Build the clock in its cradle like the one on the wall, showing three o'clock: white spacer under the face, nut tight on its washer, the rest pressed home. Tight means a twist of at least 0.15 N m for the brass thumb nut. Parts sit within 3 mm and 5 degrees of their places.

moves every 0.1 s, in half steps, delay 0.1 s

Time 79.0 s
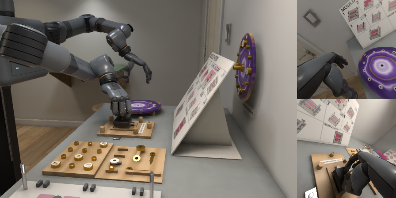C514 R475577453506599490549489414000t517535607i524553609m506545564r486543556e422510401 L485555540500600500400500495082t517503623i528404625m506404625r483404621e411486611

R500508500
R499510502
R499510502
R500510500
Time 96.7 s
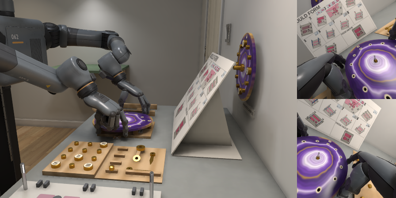C514 R468578429501599512593503464050t514501624i528591626m506545563r486543556e386497372 L483578479498599488401500514082t513503623i528405624m506404625r483404621e447509575

R493494484t502504500 L505494517
R492484478t501502500 L507484523t502500500i500499500
R492468481t501493499i501507499m500499508r500498508 L505468522
R493460484t500492499 L505458517
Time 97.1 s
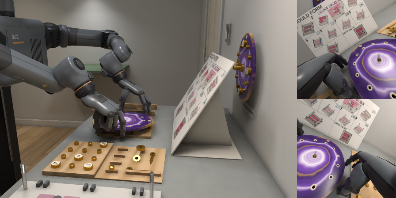C514 R467577426501599512594503465044t517505625i527587626m506545563r486543556e382495371 L484576482498599487401500515081t517502624i528405625m506404625r483404621e445508578

R496472489 L502470510
R500490497m500500505r500500505
Rm500500504
hold
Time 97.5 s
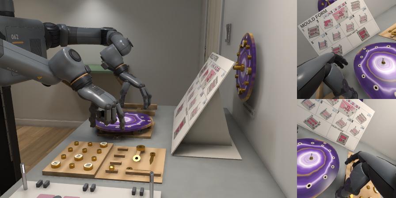C514 R466571424501599512594503465055t517498624i528594625m506544572r487541565e378492370 L484570485498599487401500515082t517503624i528404625m506404625r483404621e444504581

R503498497499496502500t500502500i500498500 L499498504500502500500
R514490480499478504500t500504500i500496500 L497482526503516500500
R529484464499458507500t500504500 L494468552506530499500
R533484460498446509500t500504499i500496498 L491464565507544498500
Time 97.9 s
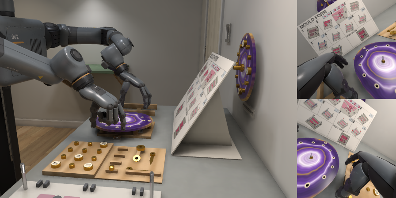C514 R467570422499599512596505472052t517500624i528592625m506544575r487541567e377491370 L484569487497599488402500520082t517503624i528404625m506404625r483404621e443503584

R532490461495442509500t500504496i500496496e508474506 L492466571508552496500
R531496466495440509500t500504495i500497496 L492468573509556495500
R529498467495440509500t500504501i500496500m500500499r500500499 L492472573508554494500
R526498467494440508500t500500499i500499498m500500501 L491476568505544494500
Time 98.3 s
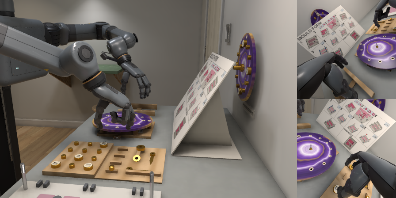C514 R474568414488599507598511514043t517506621i527587622m506544575r487541567e379486371 L482562502497600496416500554082t517503624i528404624m506404625r483404621e431496599

R525498469492440506500t500502499i500499499m500500501 L493478556504532495500
R523500472492440506500t500505498i500496499m500500498r500500498 L495486532503516500500
R523502472493440505500t500500498i500501499m500500499r500500501 L498496509502506501500
R524502471492440504500t500498498 L500502500
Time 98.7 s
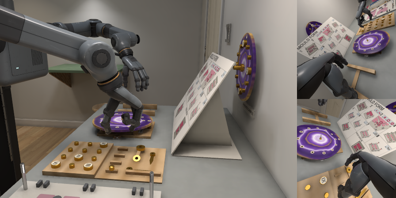C514 R480568407483598495582517554039t517509620i527584621m506544575r487541566e388487374 L480557514501600500431500573082t517503624i528404624m506404625r483404621e420493607

R524504471492440504500m500500501
R525502469490440502500
R526504467489442501500t500499500e551518529
R529510461490442500500e553520533
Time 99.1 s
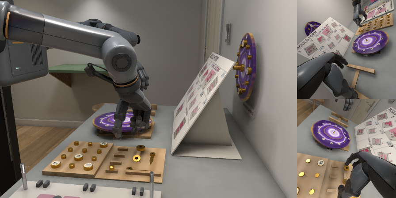C514 R485568399486597482550523583041t517507618i527586620m506544575r487541567e398493378 L480557514500600500432500573082t517503624i528404624m506404625r483404621e420493607

R530516460490444500500e551526536
R521524471493460499500e539522529
R513526484496478499500e523516519
R503518493498490499500e509512508
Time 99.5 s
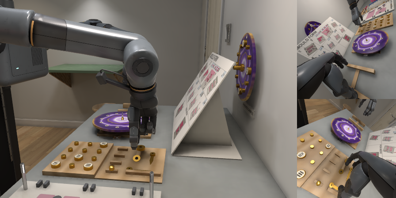C514 R491572392495596472516528595042t517507618i527586620m506544575r487541567e409497385 L480557514500600500432500573082t517503624i528404624m506404625r483404621e420493607

hold
hold
hold
hold
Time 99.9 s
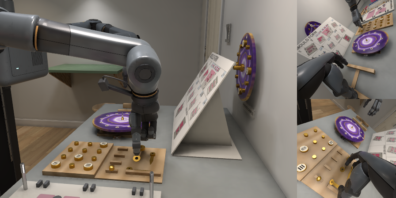C514 R492574391496596471512529595042t517507618i527586620m506544575r487541567e410499386 L480557514500600500432500573082t517503624i528404624m506404625r483404621e420493607

hold
R503508500
R503516500
R503516500
R501510498
R499504494
